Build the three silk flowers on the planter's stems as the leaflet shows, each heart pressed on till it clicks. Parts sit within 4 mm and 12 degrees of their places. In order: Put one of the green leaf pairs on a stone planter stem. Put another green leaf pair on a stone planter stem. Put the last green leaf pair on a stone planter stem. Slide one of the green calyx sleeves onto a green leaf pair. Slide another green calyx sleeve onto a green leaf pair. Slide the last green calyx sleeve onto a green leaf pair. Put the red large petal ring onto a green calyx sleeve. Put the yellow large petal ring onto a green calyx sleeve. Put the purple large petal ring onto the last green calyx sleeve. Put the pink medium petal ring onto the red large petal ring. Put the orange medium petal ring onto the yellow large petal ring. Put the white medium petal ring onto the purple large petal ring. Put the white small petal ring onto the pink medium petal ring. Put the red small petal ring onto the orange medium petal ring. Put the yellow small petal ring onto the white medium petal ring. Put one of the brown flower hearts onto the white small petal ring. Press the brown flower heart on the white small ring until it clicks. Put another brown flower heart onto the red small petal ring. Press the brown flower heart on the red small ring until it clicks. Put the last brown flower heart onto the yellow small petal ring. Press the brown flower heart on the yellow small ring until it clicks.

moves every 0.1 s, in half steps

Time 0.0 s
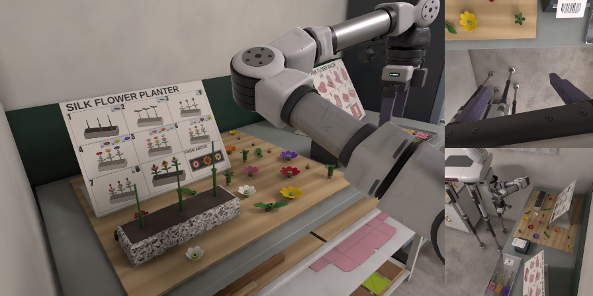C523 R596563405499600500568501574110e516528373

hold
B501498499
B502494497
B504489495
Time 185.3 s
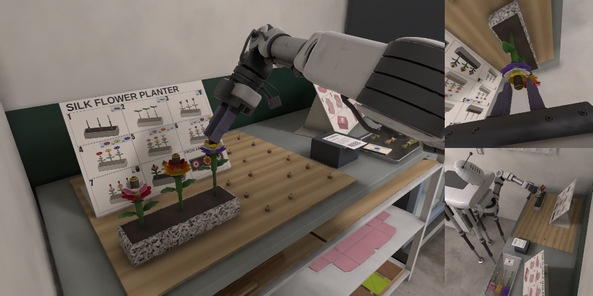C523 R493564395444579474541499409027e551523323

R500494500
R500482500
R500470500
R500462500
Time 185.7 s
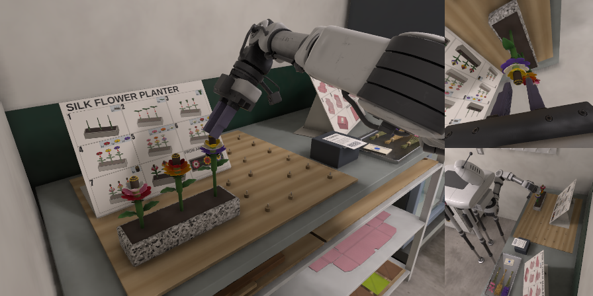C523 R493561395444579474541499409027e551522323

R499470498502500495497
R499486498506500486500
R497500499511500478500
R497504499515500472500
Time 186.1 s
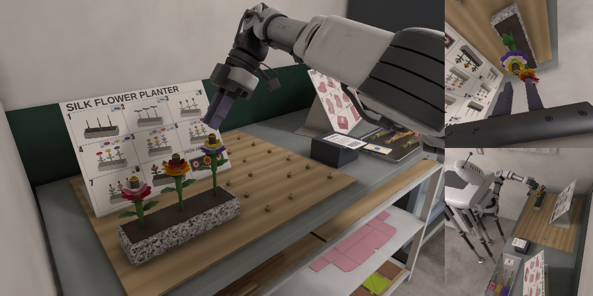C523 R492557394451584477541499409024e551522324

R500504500515500468497
R501506502515500468500
R501508502513500469497
R503510501513500469500
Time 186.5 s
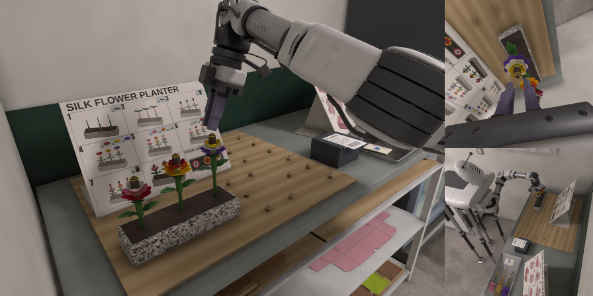C523 R492558394473595487541499409018e548526325

R505510502513500469497e496502505
R506510504514500470500e497492508
R505508502513500473497e496502505
R504508503510500479500
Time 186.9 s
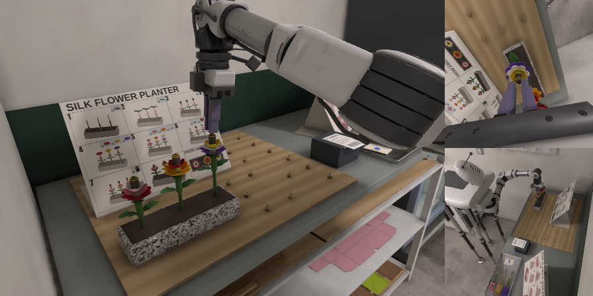C523 R494560395494600496540499409012e546527326

R503510501507500487497
R503510501
R500512500
R500514500
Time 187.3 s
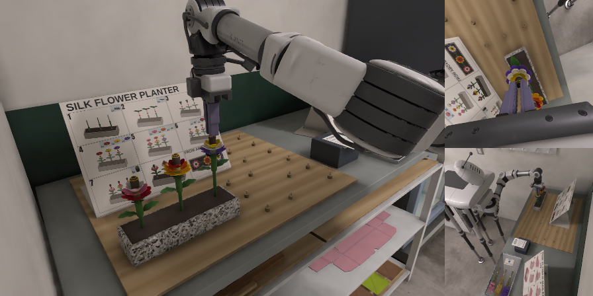C523 R494562395500600499540500409007e546529326

R500518500
R500524500
R498524501
hold
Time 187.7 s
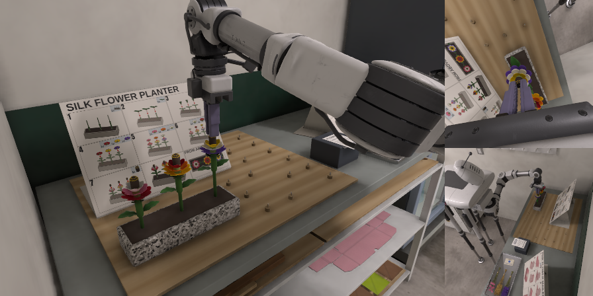C523 R494562395499600500540500409007e546529326

hold
R500506500
R501488497
R509462486
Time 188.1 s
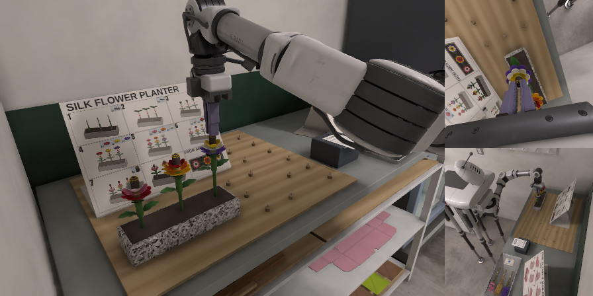C523 R494561395500600499540499408007e546529326

R522438468500500500540
R539434449500500500540
R548440435500500500540e557470457
R554448425499500498540e563478452
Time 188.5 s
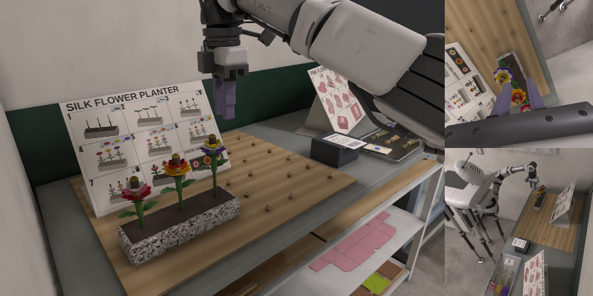C523 R502547383500600499541500409034e554523320

R554456425499500498540e554498452
R547468438500500500540e542506460
R534478453500500500540e535504471
R518488475499500498540
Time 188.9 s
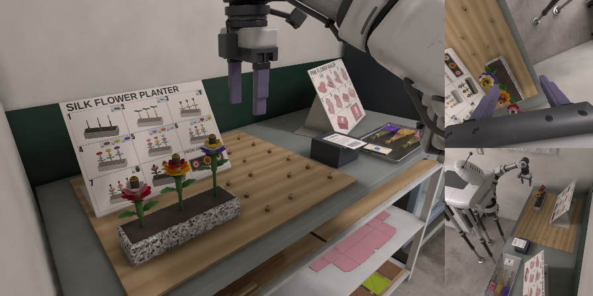C523 R511541371500600500541500409082e564523311

R505496493499500498536
hold
R500502500
hold
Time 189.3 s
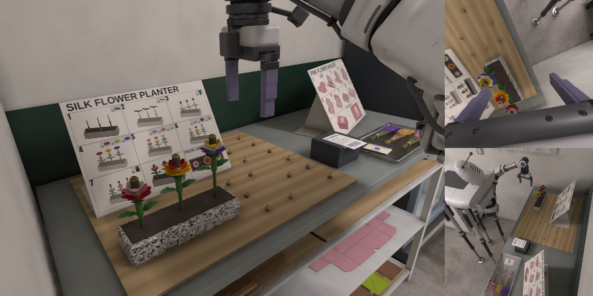C523 R511541371500600499541499409110e565523311

hold
hold
hold
hold
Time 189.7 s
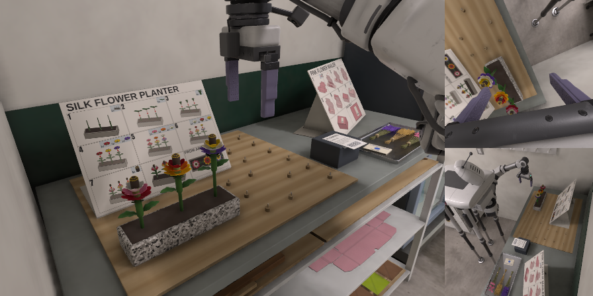C523 R511541371500600499541499409110e565523311

hold
hold
hold
hold
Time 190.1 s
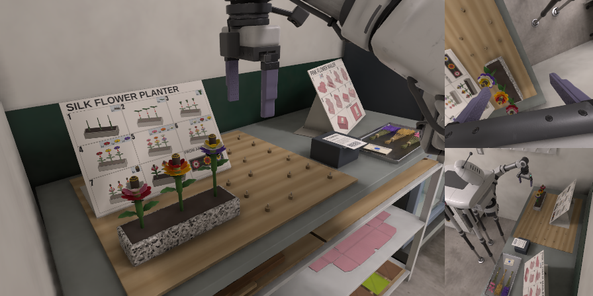C523 R511541371500600499541499409110e565523311

done
